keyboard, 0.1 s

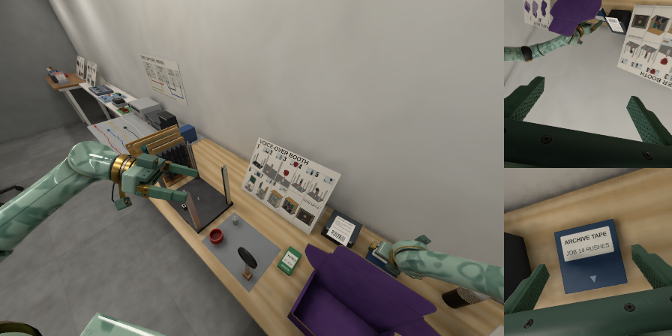R 495 664 261, 34 88 33, 71 0 -71, 110. L -158 311 301, 95 32 0, -10 30 95, 110. Base. Camera 733, 0 66 76, 100 0 0

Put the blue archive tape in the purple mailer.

R> d4 f10 w4
